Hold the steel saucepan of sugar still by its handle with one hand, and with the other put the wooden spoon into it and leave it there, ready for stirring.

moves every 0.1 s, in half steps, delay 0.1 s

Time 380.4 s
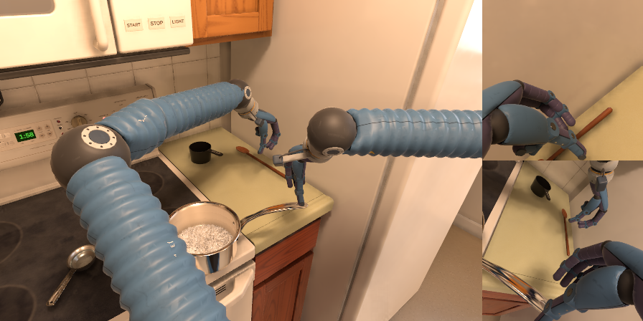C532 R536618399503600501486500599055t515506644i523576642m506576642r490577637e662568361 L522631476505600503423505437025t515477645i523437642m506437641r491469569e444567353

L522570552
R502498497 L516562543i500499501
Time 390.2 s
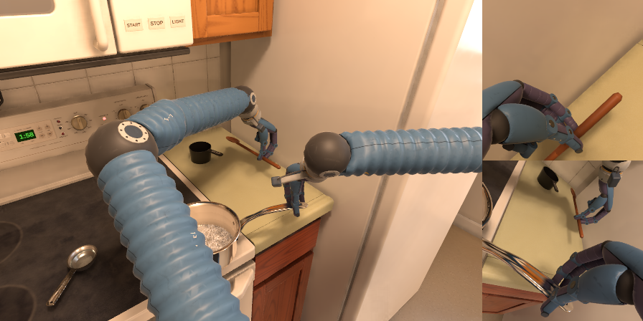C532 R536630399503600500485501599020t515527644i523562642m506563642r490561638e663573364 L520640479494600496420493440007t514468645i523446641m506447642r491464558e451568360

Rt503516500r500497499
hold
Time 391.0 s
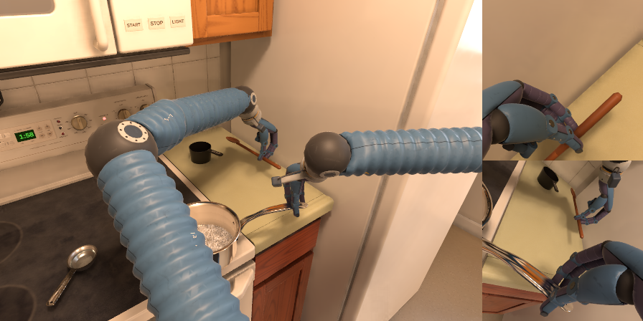C532 R536630399503600500485501599020t515528645i523562642m506563642r489561638e663573364 L521640479494600496420493440007t515469644i523446641m506447642r491464558e451568359

L498480479
L491462460
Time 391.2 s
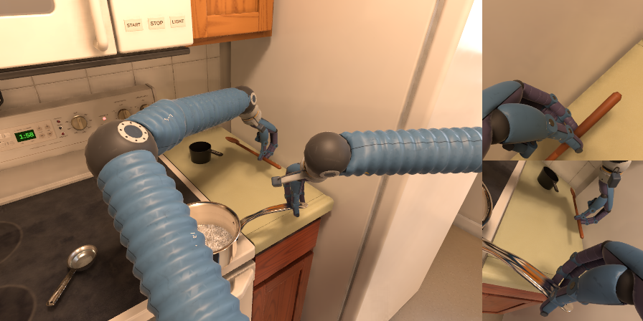C532 R536630399503600500485501599020t515527645i523562642m506563642r490561638e663573364 L521640479494600496420493440007t515468644i523446641m506447642r491464558e451568359

L485442438500502500500
L482434424
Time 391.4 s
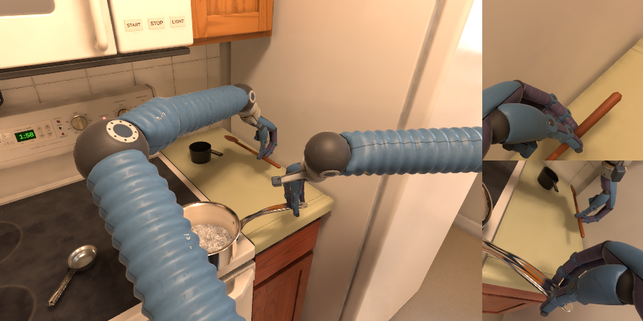C532 R536630399503600500485501599020t515527645i523562642m506563642r489561638e663573364 L519636474494600496420493440007t515468644i523446641m506447642r491464558e449566356

Rt501515499 L481428416497502500500
L479426415
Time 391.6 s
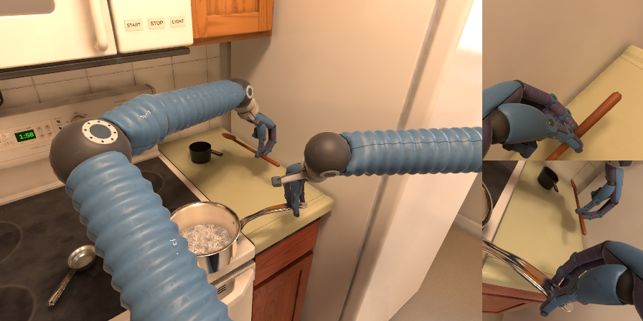C532 R536630399503600500485501599020t515527645i523562642m506563642r489561638e663573364 L517629466494600496420493441007t515468644i523446641m506447642r491464558e444564350

L478430412496504502500
L477436406496506502500e459486440
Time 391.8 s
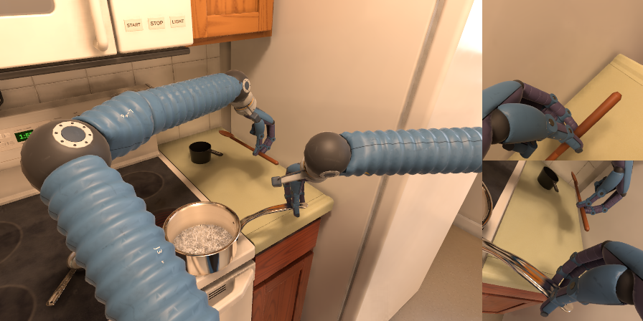C532 R536630399503600500485501599020t515527645i523562642m506563642r489561638e663573364 L515622457494600496419493441007t515468644i523446641m506447642r491464558e438561343

L477442404493506503500
L475448400493508503500
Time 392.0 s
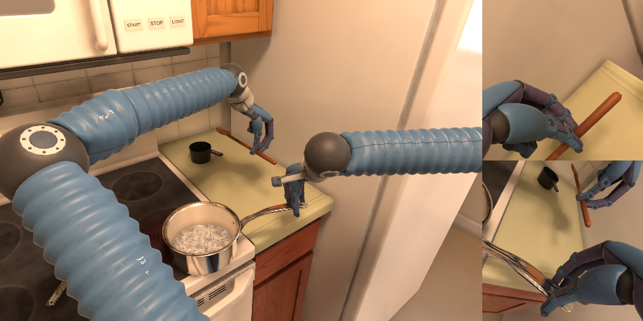C532 R536630399503600500485501599020t515527645i523562642m506563642r489561638e663573364 L512616447493600494418491443006t515468644i523446641m506447642r491464558e433559336

L476458398491510503500
L475466395491512503500
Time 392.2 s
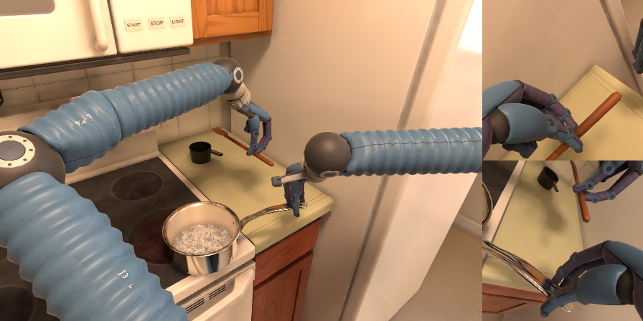C532 R536630399503600500485501599020t515527645i523562642m506563642r489561638e663573364 L509611437492599493417490446006t515468644i523446641m506447642r491464558e428559329

L474474394488514504500
L472482393487514505500
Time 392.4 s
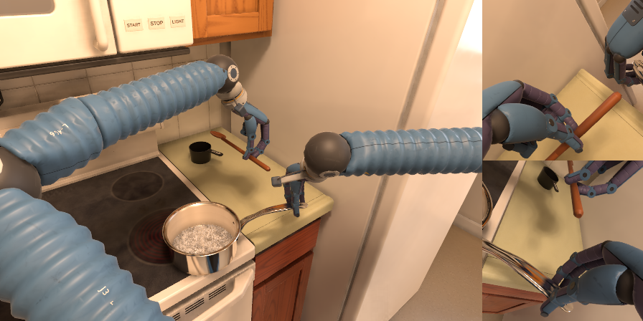C532 R536630399503600500485501599020t515527645i523562642m506563642r489561638e663573364 L506608426491599490414487450006t515468644i523446641m506447642r491464558e423560322

L473490391487516505500
L473496391487516505500
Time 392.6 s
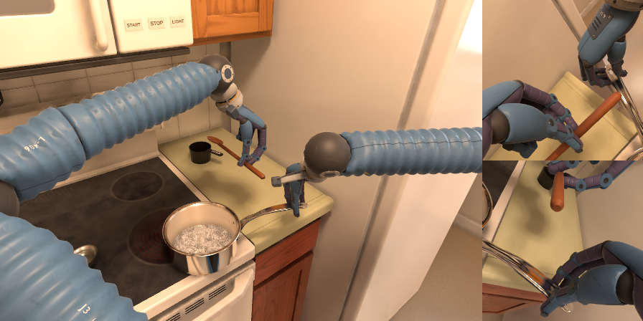C532 R536630399503600500485501599020t515527645i523562642m506563642r489561638e663573364 L503607415489598487412484455006t515468644i523446641m506447642r491464558e418563317

L473500391485518504500
L475500392485518504500
